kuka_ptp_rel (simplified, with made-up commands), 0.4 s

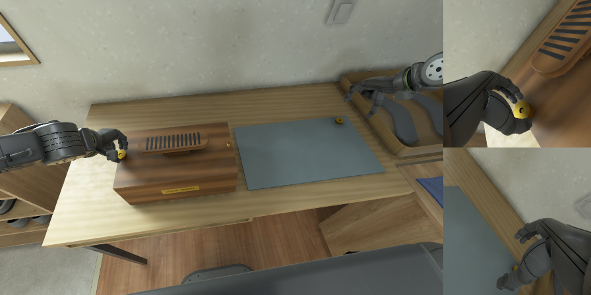R joints 116 86 -123 92 100 -47 -13, 500 -480 1090, 0 0 -100, 97 26 0, 68, tips 12 -1 105, 20 79 106, 5 80 105, -8 34 56, -18 33 50. L joints 101 63 -123 123 42 -49 70, 488 232 1020, 1 3 -100, -98 18 -1, 33, tips 13 -15 104, 19 -60 105, 5 -62 105, -8 -34 55, -18 -33 50. Torso joints 836. Base. Head -9 54. Camera 125 -12 1496, 57 -9 -81, -15 -99 0

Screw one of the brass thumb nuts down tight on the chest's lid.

R: GRIP(67.7)
L: PTP_REL {A1 -0.18, A2 -0.02, A3 0.12, A4 0.08, A5 -0.15, A6 -0.10, A7 0.13}
L: GRIP(7.8)
L: SET_thumb({thumb_x 2.5, thumb_y -20.2, thumb_z -8.4})
L: SET_index({index_x -1.3, index_y 13.7, index_z -4.3})
L: SET_middle({middle_x -0.2, middle_y 13.6, middle_z -4.1})
L: SET_ring({ring_x 0.1, ring_y 0.1, ring_z -3.3})
L: SET_little({little_x 0.6, little_y 0.0, little_z -2.8})
